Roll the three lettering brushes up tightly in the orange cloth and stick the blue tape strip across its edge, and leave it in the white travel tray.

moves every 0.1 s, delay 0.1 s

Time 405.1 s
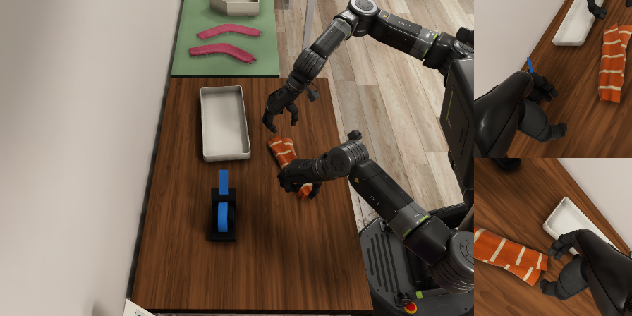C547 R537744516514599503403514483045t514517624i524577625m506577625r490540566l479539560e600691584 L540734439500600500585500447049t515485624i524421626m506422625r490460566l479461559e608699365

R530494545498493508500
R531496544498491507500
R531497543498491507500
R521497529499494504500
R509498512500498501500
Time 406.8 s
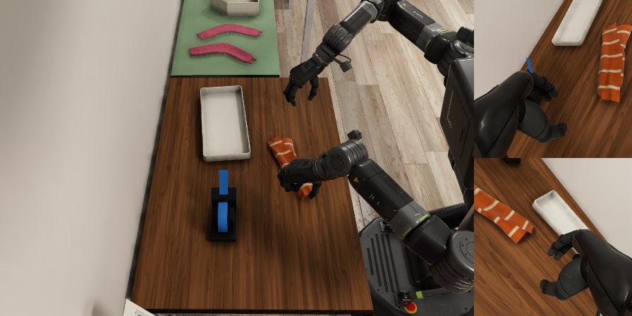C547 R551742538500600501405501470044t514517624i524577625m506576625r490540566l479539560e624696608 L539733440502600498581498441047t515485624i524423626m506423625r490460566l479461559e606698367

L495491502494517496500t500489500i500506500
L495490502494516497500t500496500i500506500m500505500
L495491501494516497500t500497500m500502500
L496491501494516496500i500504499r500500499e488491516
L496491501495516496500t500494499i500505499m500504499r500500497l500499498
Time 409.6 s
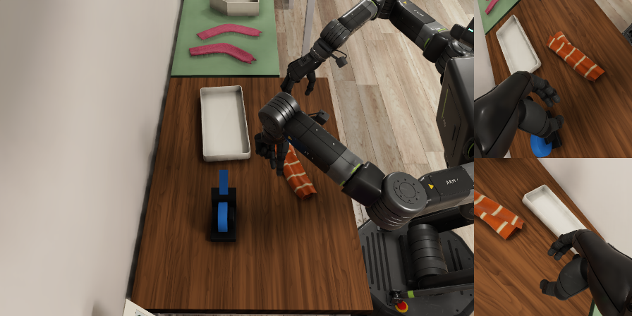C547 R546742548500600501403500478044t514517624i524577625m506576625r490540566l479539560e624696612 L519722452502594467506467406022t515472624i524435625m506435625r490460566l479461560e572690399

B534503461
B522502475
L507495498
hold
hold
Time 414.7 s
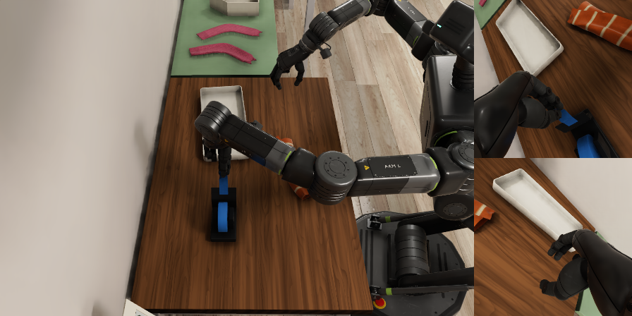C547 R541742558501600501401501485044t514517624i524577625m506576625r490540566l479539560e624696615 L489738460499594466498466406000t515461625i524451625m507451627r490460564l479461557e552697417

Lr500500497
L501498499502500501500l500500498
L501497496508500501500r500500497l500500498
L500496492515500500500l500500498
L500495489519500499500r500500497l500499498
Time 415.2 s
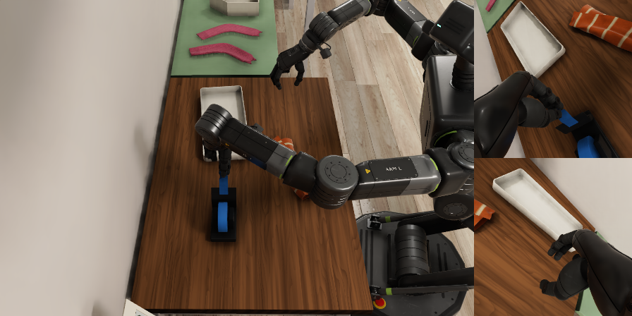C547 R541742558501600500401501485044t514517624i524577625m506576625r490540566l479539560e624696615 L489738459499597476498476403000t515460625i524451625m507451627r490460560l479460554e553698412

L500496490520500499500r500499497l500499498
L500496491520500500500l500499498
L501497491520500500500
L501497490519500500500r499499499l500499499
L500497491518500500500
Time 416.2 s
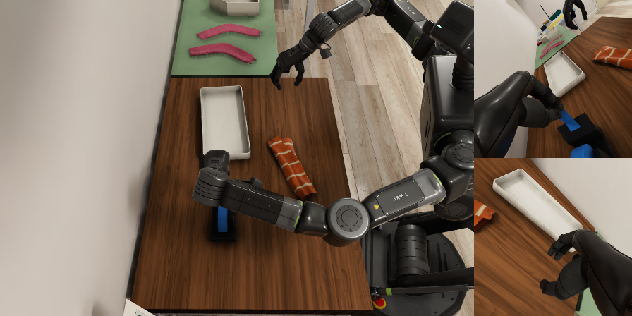C547 R541742558501600501401501485044t514517624i524577625m506576625r490540566l479539560e624696615 L489735452500594535498535406000t515461626i524452625m507451627r490457556l478458551e558712396

L502495496507500500500
L502495499e500497499
L501495500
L501493500
L502494501
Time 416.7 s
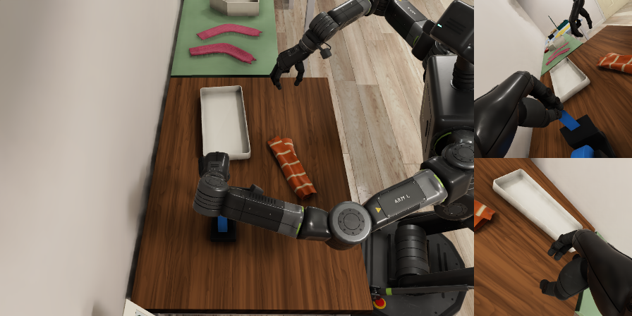C547 R541742558501600501401501485044t514517624i524577625m506576625r490540566l479539560e624696615 L489733451500591541498541409000t515461626i524452625m507452626r490457556l478458551e559712395

L501494501
L501494500
L502494500
L502494500
L501494501
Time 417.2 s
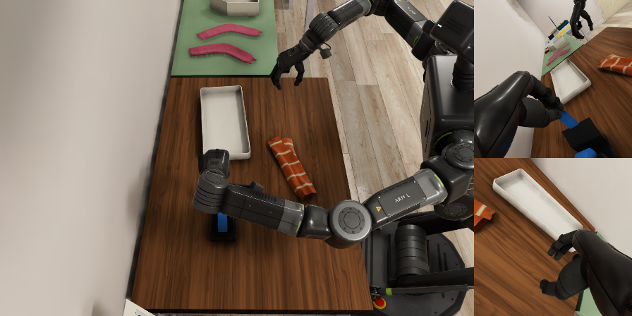C547 R541742558501600501401501485044t514517624i524577625m506576625r490540566l479539560e624696615 L489730451500591541498541409000t515461626i524452625m507452626r490457556l478458551e559711395

L501494501
L501495500
L501495500
hold
hold
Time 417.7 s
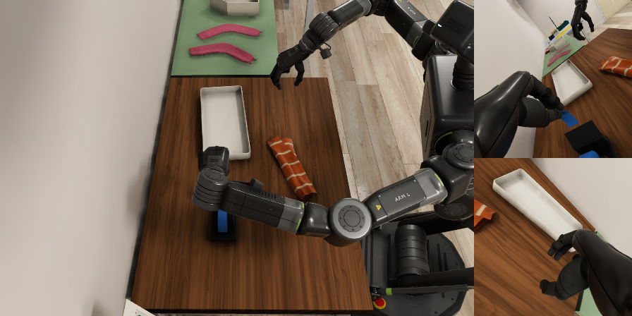C547 R541742558501600501401501485044t514517624i524577625m506576625r490540566l479539560e624696615 L489728452500591541498541409000t515461626i524452625m507452626r490457556l478458551e558710396

L502498500
hold
hold
L501499500
hold
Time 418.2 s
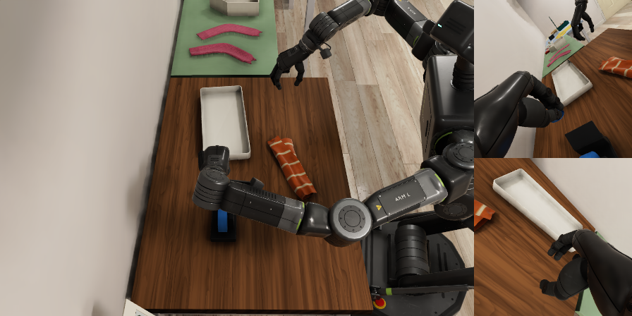C547 R541742558501600501401501485044t514517624i524577625m506576625r490540566l479539560e624696615 L489728452500591541498541409000t515461626i524452625m507452626r490457556l478458551e558710396

hold
hold
hold
hold
hold
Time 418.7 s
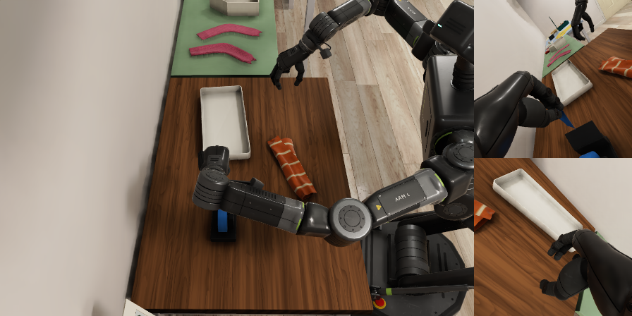C547 R541742558501600501401501485044t514517624i524577625m506576625r490540566l479539560e624696615 L489728452500591541498541409000t515461626i524452625m507452626r490457556l478458551e558710396

hold
hold
hold
hold
hold
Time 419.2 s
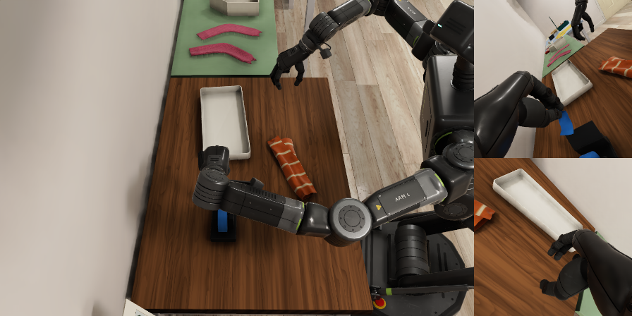C547 R541742558501600501401501485044t514517624i524577625m506576625r490540566l479539560e624696615 L489728452500591541498541409000t515461626i524452625m507452626r490457556l478458551e558710396

hold
hold
hold
hold
hold
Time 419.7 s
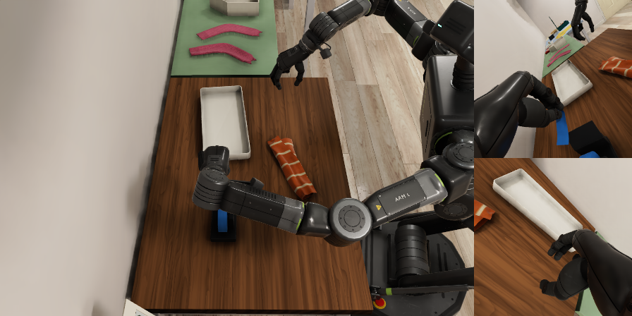C547 R541742558501600501401501485044t514517624i524577625m506576625r490540566l479539560e624696615 L489728452500591541498541409000t515461626i524452625m507452626r490457556l478458551e558710396

hold
hold
hold
hold
hold
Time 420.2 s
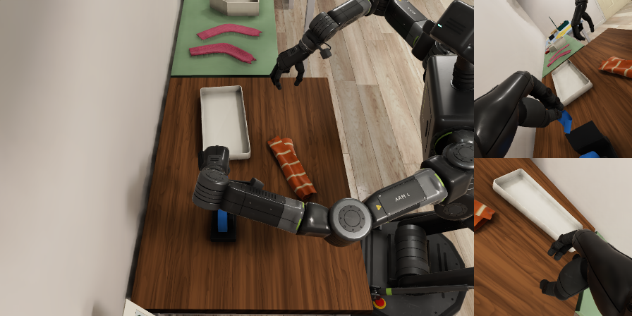C547 R541742558501600501401501485044t514517624i524577625m506576625r490540566l479539560e624696615 L489728452500591541498541409000t515461626i524452625m507452626r490457556l478458551e558710396

hold
hold
hold
hold
hold
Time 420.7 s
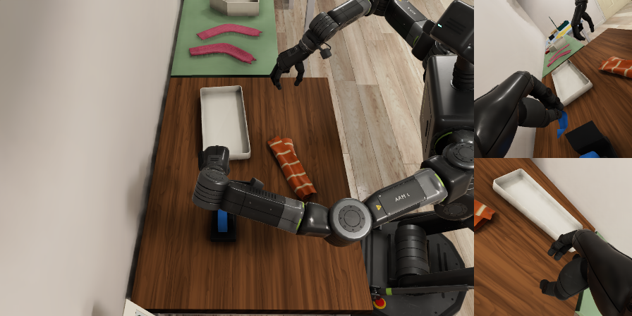C547 R541742558501600501401501485044t514517624i524577625m506576625r490540566l479539560e624696615 L489728452500591541498541409000t515461626i524452625m507452626r490457556l478458551e558710396

hold
R501500496500495500500t501499500i500501500m500502500 L511490505
R500501492500489500500t501493500i500507500m500507500 L522481510
R501501490500487500500t500487500i500513500m500513500 L527478512
R501500490500487501500 L526482513
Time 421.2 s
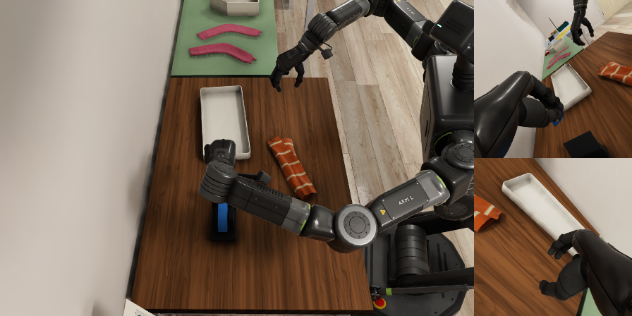C547 R541743556501600501404501473056t515511624i524583625m507583625r490540566l479539560e623696615 L496722455500591541498541409000t515461626i524452625m507452626r490457556l478458551e562710390

R500501490499487501500t500493500 L521489512499495497500
R499502490499486500500 L515494511497490494500
R500502490500487500500 L512498509496487493500
R500501490500487500500 L512499509495486493500e509493487
R501501490500487500500 L512499509495486493500e508491489
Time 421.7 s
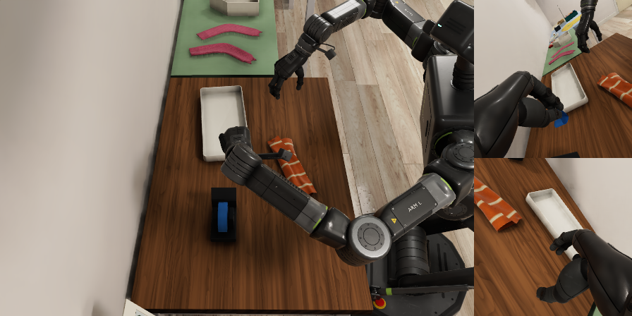C547 R541744550500600501413500450070t515504624i524589625m507589625r490540566l479539560e621698614 L504720460502594535518534408000t515461625i524452625m507452626r490457556l478458551e566708382

R500501490500487500500 L512500510496486493500e506493492
R500501490499487500500 L511501511496486493500e505493494
R500501490499487500500 L511502510495486493500
R501501490500487500500 L511501510495486493500
R501501491500488500500 L511502510495486493500
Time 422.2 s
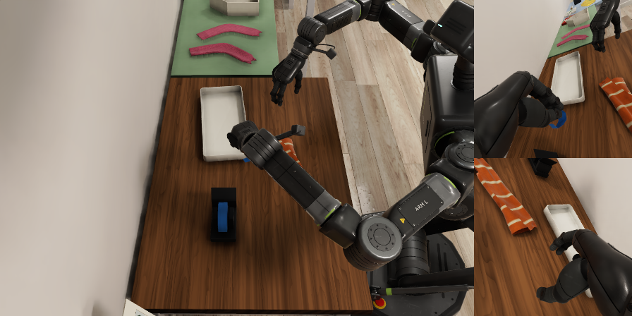C547 R540745545500600500428500431070t515504624i524589625m507589625r490540566l479539560e617700612 L509721465506596528545522414000t515460625i524452625m507452626r490457556l478458551e569704379

R500500494500492501500 L512502510495485493500
L512502510495485493500
L511502510495486493500
L511501510495486493500
L511502510495486493500
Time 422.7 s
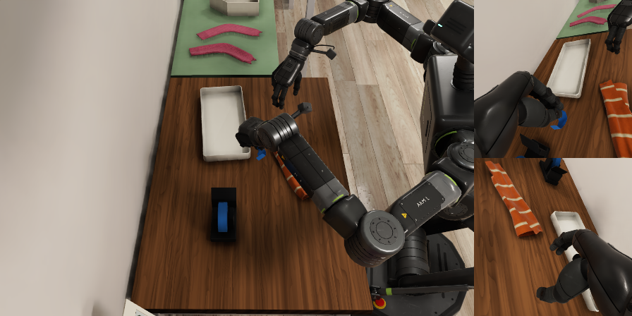C547 R540745543499600500433500426070t515504624i524589625m507589625r490540566l479539560e616700611 L515723470512597522569507428000t516460625i524452625m507452626r490457556l478458551e568699380

L511502510495486493500
L511502509495486492500e495486509
L512502510495486492500e495487509
L511502510495485493500
L511502510495486493500
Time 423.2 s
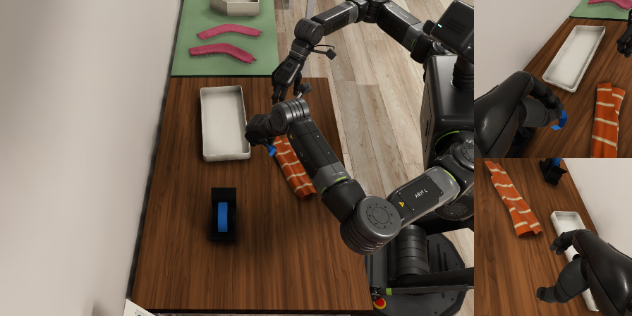C547 R540745543500600500433500426070t515504624i524589625m507589625r490540566l479539560e616700611 L521725475521596517585491448000t516460625i524451625m507452626r490457556l478458551e566694385

L511501509495486493500
L511502509495486493500
L511502509495486493500
L511502510495486493500
R501499500 L511503510495486493500
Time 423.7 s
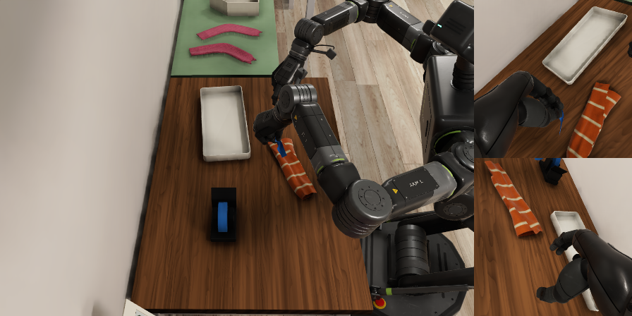C547 R540745543500600500433500426070t515504624i524589625m507589625r490540566l479539560e616700611 L526726480529595515593476473000t516460625i525451625m507452626r490457556l478458551e562689392

L511503509495486493500
L511502509495486492500
L511502509495486492500
L510502508494486493500e495489519
L510503508494486493500
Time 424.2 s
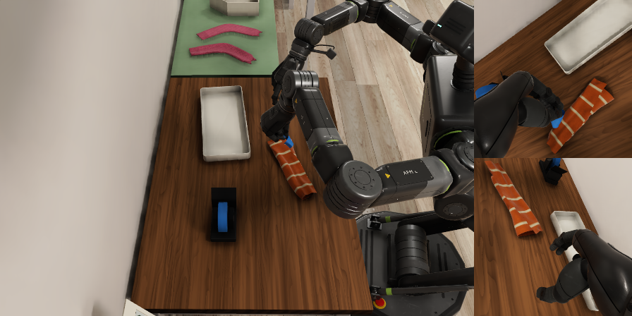C547 R540745543500600500433500426070t515504624i524589625m507589625r490540566l479539560e616700612 L532728485538591515592462501000t516460625i525451625m507452626r490457556l478458551e558685402

L510503508495486493500
L509504508495486493500
L507505507495486493500
L506506507495487493500
L506510509497491495500
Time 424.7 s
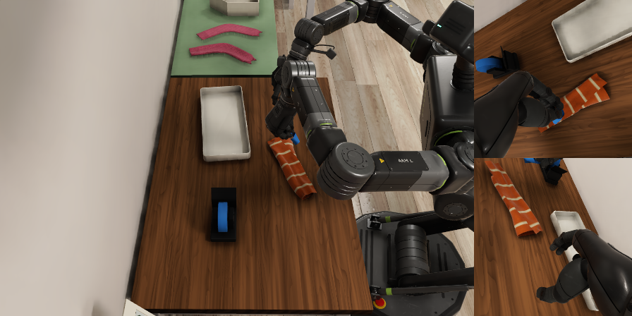C547 R540745544500600500433500426070t515504624i524589625m507589625r490540566l479539560e616700612 L536731490546587517583451528000t516460625i525451625m507452626r490457556l478458551e556683412

L505513510499496498500
L503517510
L500519509
L498521509
L497519508
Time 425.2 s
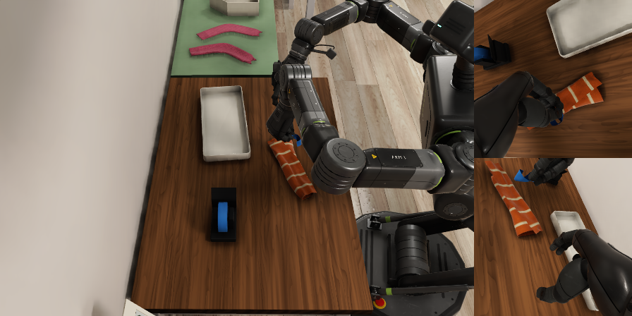C547 R540745544500600500433500426070t515504624i524589625m507589625r490540566l479539560e616700612 L537741496547587518581450532000t516460625i525451625m507452626r490457556l478458551e554687417

L499512505
hold
L501499499
hold
hold
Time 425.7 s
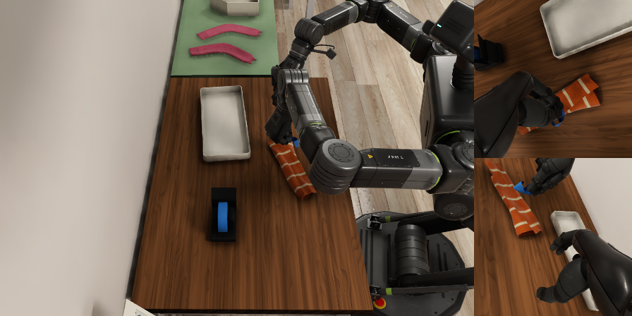C547 R540745544499600500433500426070t515504624i524589625m507589625r490540566l479539560e616700612 L536744497546587518581450531000t516460625i525451625m507452626r490457556l478458551e553689419

hold
hold
R501499498
hold
hold
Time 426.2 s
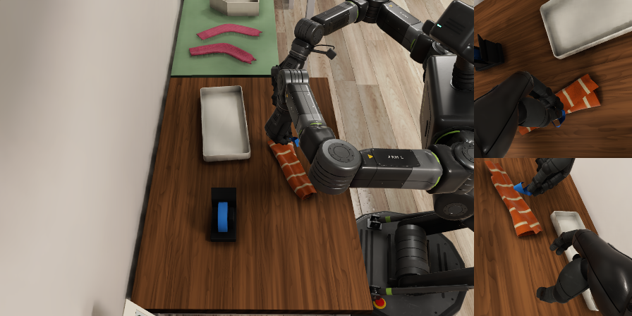C547 R540745543500600500433500426070t515504624i524589625m507589625r490540566l479539560e616700611 L536744497546587518581450531000t516460625i525451625m507452626r490457556l478458551e553689419

R500499499
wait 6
Lt500487495i497506498m499506496
Lt500489496i498505498m499505497
Lt500491497m499504498r500500501
Lt499492497i499504498r500501502l501501501
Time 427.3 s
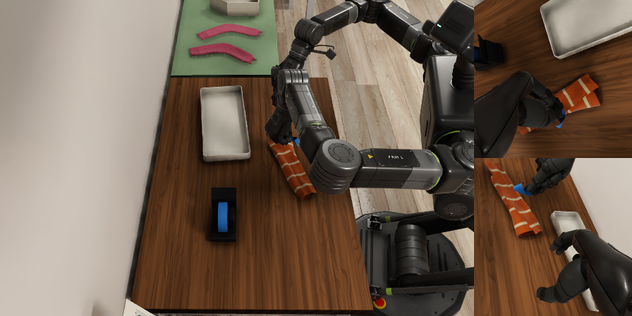C547 R540745543500600500433500426070t515504624i524589625m507589625r490540566l479539560e615701611 L536744497546587518581450531000t516461625i524451625m507453626r490457556l478458551e553689418

Li499503499m499503498r500501503l501501502
Lt499492497i499502499r500501503l501501503
Lt500492498m500502499r500501503
Lt500493498l500501502
hold
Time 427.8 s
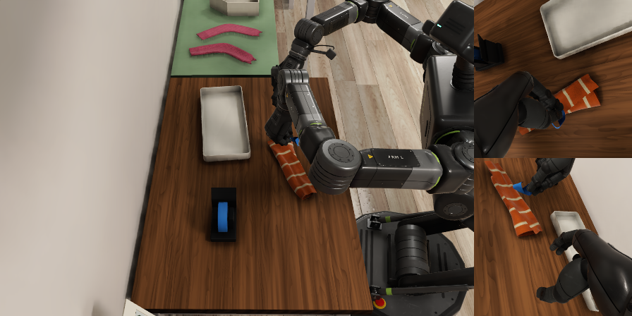C547 R540745543500600500433500426070t515504624i524589625m507589625r490540566l479539560e615701611 L536744497546587518581450531000t516461625i524452625m507453626r490459560l479460555e553689418

Lt499495498i500499500m500499499r500500502l500500502
Lt499499499i500494501m500493500r500502503l500500503
Lt499502499i500491501m500490500r500501505l500501504
Lt500502499i500489501m500490500r500501503
Li501487500m500493499r500500502l500500502
Li500495499m500497499r500500501
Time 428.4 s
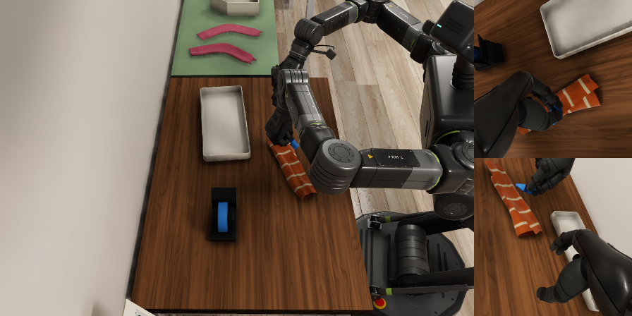C547 R540745543500600500433500426070t515504624i524589625m507589625r490540566l479539560e615701611 L536744497546587518581450531005t515463624i524444626m507443626r490460565l478461559e553689418

Li500500499
Lt500504500i500500499m500498500l501500500
Li500499500
hold
hold
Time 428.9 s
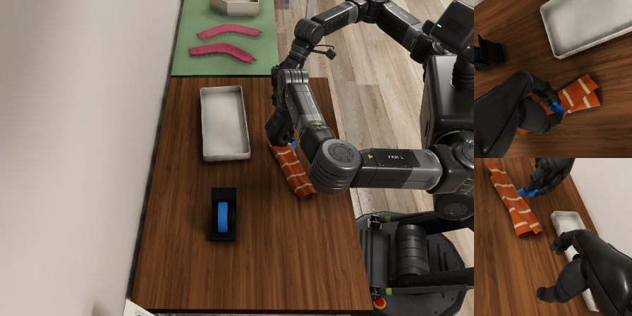C547 R540745543500600500433500426070t515504624i524589625m507589625r490540566l479539560e615701611 L536744497546587518581450531012t515467624i524440625m507439625r490460566l479461559e553689418

hold
hold
hold
hold
hold
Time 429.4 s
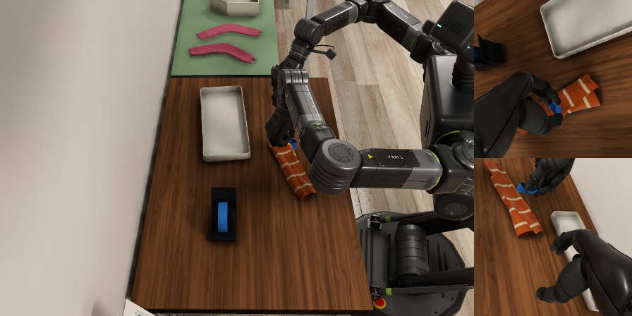C547 R540745543500600500433500426070t515504624i524589625m507589625r490540566l479539560e615701611 L536744497546587518581450531013t515467624i524439625m507439625r490460566l479461559e553689418

hold
hold
hold
hold
hold
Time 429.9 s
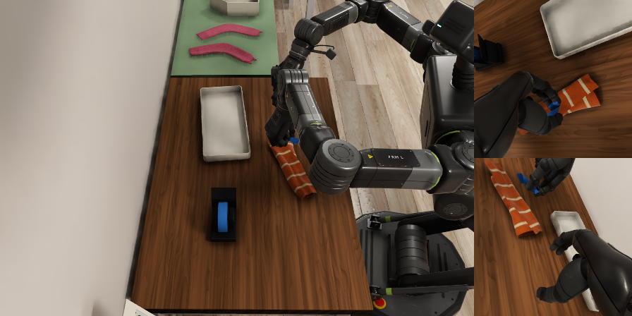C547 R540745543500600500433500426070t515504624i524589625m507589625r490540566l479539560e615701611 L536744497546587518581450531014t515468624i524439625m507439625r490460566l479461559e553689418

hold
hold
hold
hold
hold
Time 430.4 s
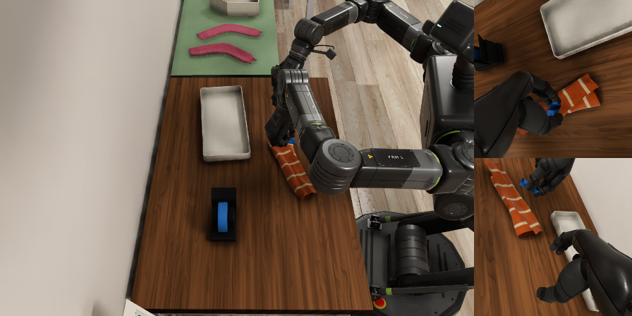C547 R540745543500600500433500426070t515504624i524589625m507589625r490540566l479539560e615701611 L536744497546587518581450531014t515468624i524439625m507439625r490460566l479461559e553689418

hold
hold
hold
hold
hold
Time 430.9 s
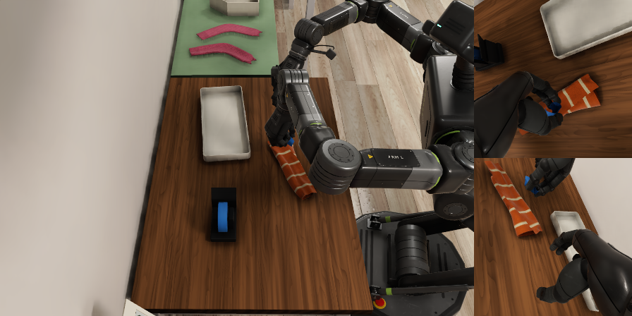C547 R540745543500600500433500426070t515504624i524589625m507589625r490540566l479539560e615701611 L536744497546587518581450531014t515468624i524439625m507439625r490460566l479461559e553689418

hold
hold
hold
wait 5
R500502492494505499500t500499500i500501500m500501500e500501500 Lt500503500i500497500m500497500
R498505485488509498500t500495500i500505500m500505500e501505501 Lt500508500i500491500m500491500
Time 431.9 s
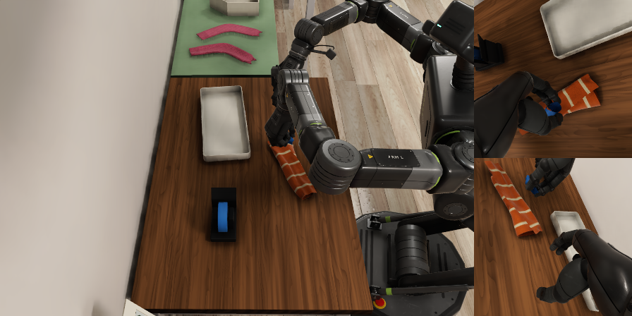C547 R540745543500600499432499427070t515504624i524589625m507589625r490540566l479539560e616701611 L536744497546587518581450531014t515468624i524439625m507439625r490460566l479461559e553689418

R498507482485511498500 Lt500513500i500487500m500487500
R498507481485512498500
R498507481485512498500
R498507481485511498500
R497508481485511498500
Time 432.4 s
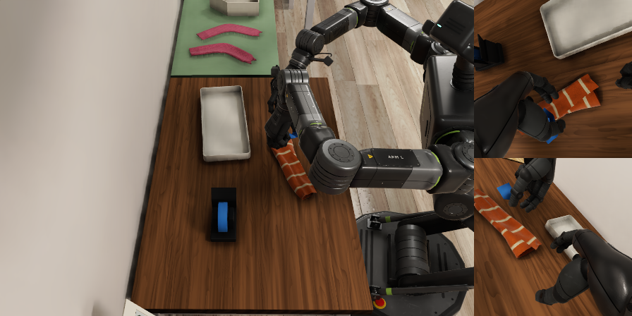C547 R538750533501596472418485445080t515499624i524594625m507594625r490540566l479539560e616706612 L536744497546587518581450531040t515480624i524426625m507426625r490460566l479461559e553689418

R497508481485512498500
R498508481485512499500
R499508481485512499500
R499508481485511498500
R498507482486510498500e497516497
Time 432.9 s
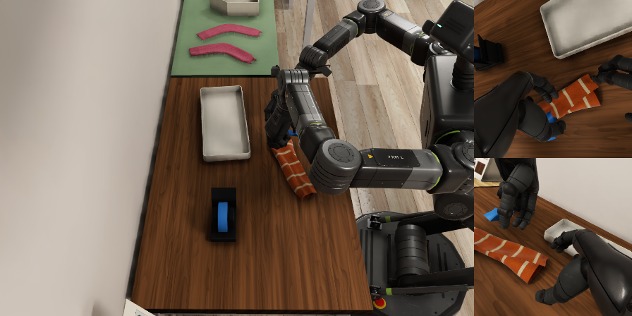C547 R537754522495585447408476469080t515499624i524594625m507594625r490540566l479539560e615713611 L536744497546587518581450531040t515481624i524426625m507426625r490460566l479461559e553689419

R499504488491507499500
hold
hold
hold
hold
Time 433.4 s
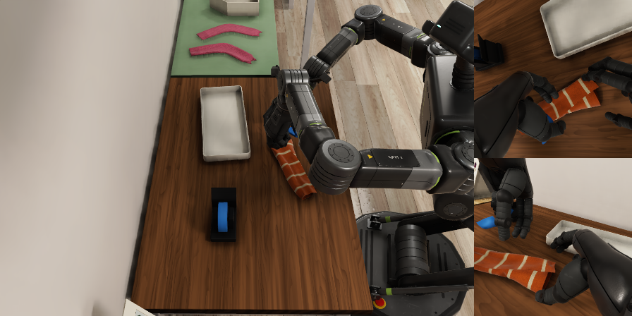C547 R536755518492579439406474479080t515499624i524594625m507594625r490540566l479539560e615716611 L536744497546587518581450531040t515481624i524426625m507426625r490460566l479461559e553689419

hold
hold
hold
hold
hold
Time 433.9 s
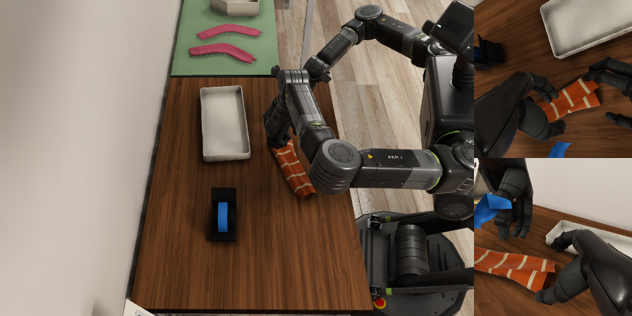C547 R536755518492579439406474479080t515499624i524594625m507594625r490540566l479539560e615716611 L536744497546587518581450531040t515481624i524426625m507426625r490460566l479461559e553689418

hold
hold
R501499499
hold
hold
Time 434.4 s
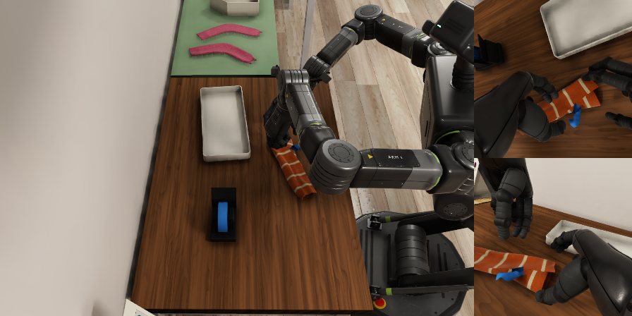C547 R536755518492579439406474479080t515499624i524594625m507594625r490540566l479539560e615716611 L536744497546587518581450531040t515481624i524426625m507426625r490460566l479461559e553689418

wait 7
Lt500502501i499496501m499503499
Lt500511502i497486502m499516489
Lt500522501i495476501m499529470
Lt500527498i493476498m500526459
Lt501521497i494483496m501514463
Li496492497m501503479
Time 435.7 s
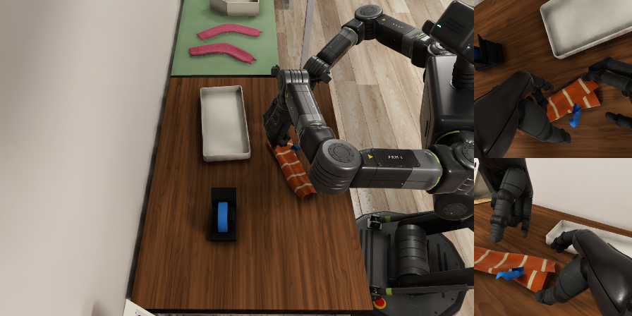C547 R536755518492579439406474479080t515499624i524594625m507594625r490540566l479539560e615716611 L536744497546587518581450531065t515508624i517400626m506456584r490460566l479461559e553689418

Lm500501491
Lt500501500m500500497
R500499499500500499500t500503500i500496500m500498500 Lt500498501i500502501
R495499501500499494500t500506500i500493500m500492500 L503499499500507502500t500493501i500509501e501496500
R489498504501497487500m500495500 L504498499499514504500t500488502i500512501
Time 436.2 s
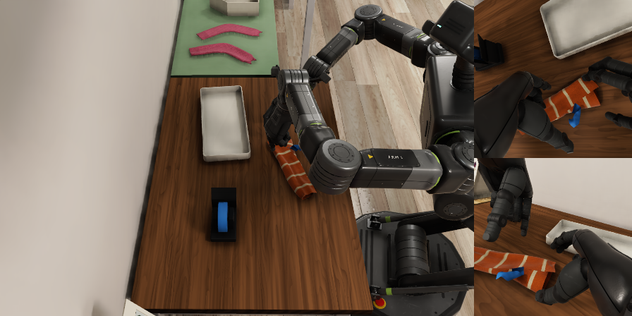C547 R535756518495579439405478478074t515502624i524591625m507592625r490540566l479539560e614715610 L537744497546587516582451529066t516510624i515400626m506456575r490460566l479461559e553689418

R486496505501496484500t500506500i500494500m500495500 L505498499499518506500t500488501i500511500
R486496504500496483500t500502500i500498500m500499500 L506499499499518506500t500488500i500510499
R486496504500496483500t500505500i500497500m500497499r500500499l500500499 L506498499499519506500t500490500i500510500
R486496504500496483500t500502500m500498500r501500500l501500500 L506498499499518505500t500490500i500511500
R486497504500496483500t500503500i500497500r500500499l501500500 L506498499498518505500t500489500i500513500
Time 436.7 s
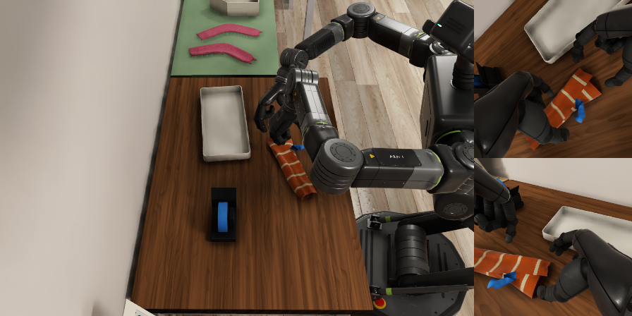C547 R528754521524576440405508471062t515508624i524585625m506586625r490540566l479539559e604711603 L539744496540592500592460500040t516492625i515418626m506456575r490460566l479461559e554687417

R486497504501496483500t500507500i500496500m500497500r500501498l500500499 L506498499498519505500t500490500i500512500
R486497505501496483500t500501500i500500501m500498500r499500500l500500501e474496475 L507498499499519505500t500491500i500505500
R486497504501497484500i500501500m500499500r500500501l500500501 L507499499499518506500t500491500i500505500e502496494
R492498502500498490500i500502500l500500501 L507499499499518506500t500499500i500502500
L506498499499518505500t500501499i500505499m500500498r500500499l500500499
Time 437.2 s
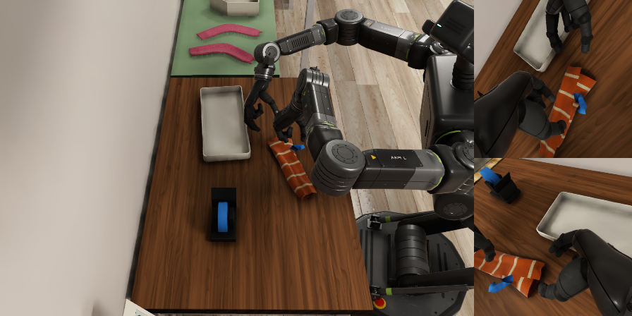C547 R522753523548566443412534465059t515510624i524584625m506584625r490540566l479539560e592710591 L541743495527595485590469469021t516479625i515430626m506456575r490460566l479461559e554686415

Rt500499500 L507499499499519505500t499499500i499502500m500500499r500500501l500500501
L506499500499518505500t500497500i500502500r499500500l500500501
R500499500 L506500500499518505500t500496500m500500499r500500499l500500499
L506500500499518506500i500501500m500500501r500499500l500500499
L506500500499518506500t500497499i500502499
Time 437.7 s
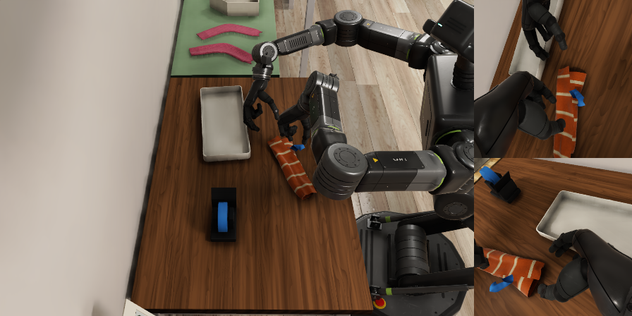C547 R522753524548566443413534465059t515510624i524584625m506584625r490540566l479539560e592710591 L543744495511596476577477441018t515477624i515432625m506456573r490460565l479461559e555687412

L506500500499519505500m500500499r500500499
L506500500500518505500t500498500i500499500m500500501r500500501l500500501e502499493
L506501501501518504500e502500491
L506501501502517503500r500500501e501507489
L505501501503517503500e501510488
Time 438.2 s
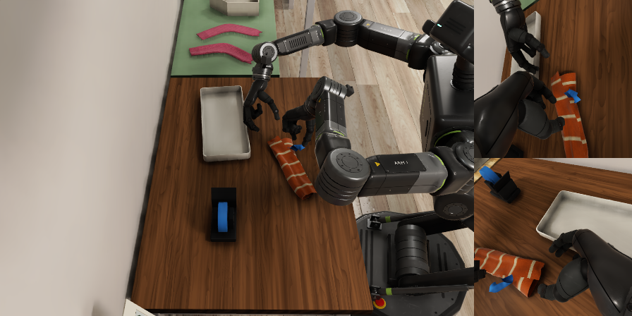C547 R522753524548566443413534465059t515510624i524584625m506584625r490540566l479539560e592710592 L546745496495597476555482418016t515475624i516432625m506457574r490460566l478461560e555688408

L505501501503517504500e502507488
L505501501503517503500
L505501502503517503500
L505503502503517503500
L504503502503517503500
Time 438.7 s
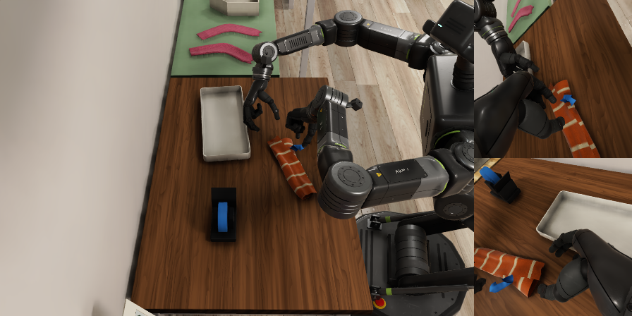C547 R522753523548566443413534465059t515510624i524584625m506584625r490540566l479539560e592710591 L547746497482597484527490404016t515475624i516431625m506457575r490460566l478461560e557692403

L504502502503517503500
L505502503504518503500
L504503503504518503500
L504503502503517503500
L504502502503517504500e502505495
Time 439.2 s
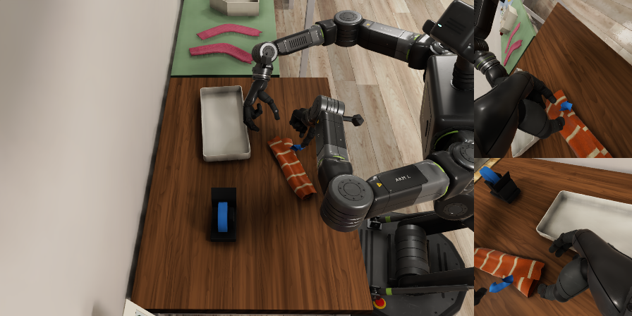C547 R522753523548566443413534465059t515510624i524584625m506584625r490540566l479539560e592710591 L549748499473596497495496400016t515475624i516431625m506457575r490460566l478461560e558697398

L504502503503517504500e501505496
L504503503503517503500e501506495
L504504502503518503500
L503502502503517503500
L502501501502511502500
